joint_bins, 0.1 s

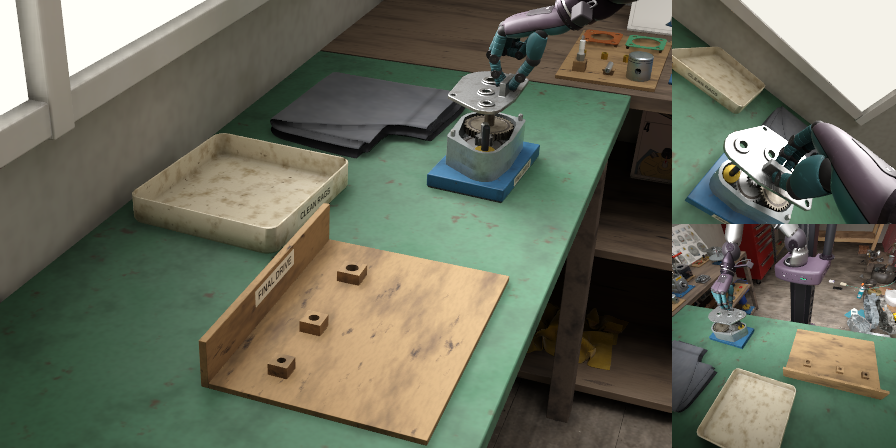R joints 81 40 60 121 17 -2 -65, 503 -150 177, 20 2 -98, 97 12 21, 5, tips 15 38 125, 21 58 125, 4 57 126, -10 40 66, -22 39 59. Torso joints 690. Camera -77 1358 770, 45 -76 -47, -86 -51 1

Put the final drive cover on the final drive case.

128 131 126 126 127 128 127 0 128 128 128 128 128 128 128 128 128 128 128 128 128 128 128 128
